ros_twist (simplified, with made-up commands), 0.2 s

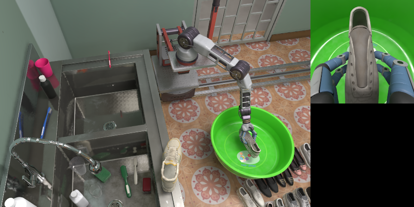R 898 392 366, 68 5 -73, 9 -100 1, 53, tips 18 -35 145, 18 34 146, -18 40 146, -18 -41 146. Base. Camera 1707 -460 2147, -59 8 -80, 17 99 -2

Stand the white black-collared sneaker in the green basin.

twist: {linear: {x: -0.002, y: -0.002, z: -0.090}, angular: {x: 0.00, y: 0.00, z: 0.00}}
gripper: {position: 0.038}
thumb: {thumb_x: 0.000, thumb_y: 0.000, thumb_z: 0.000}
index: {index_x: 0.000, index_y: 0.000, index_z: 0.000}
middle: {middle_x: 0.000, middle_y: 0.000, middle_z: 0.000}
ring: {ring_x: 0.000, ring_y: 0.000, ring_z: 0.000}
cmd_vel: {linear: {x: 0.000, y: 0.000}, angular: {z: 0.00}}
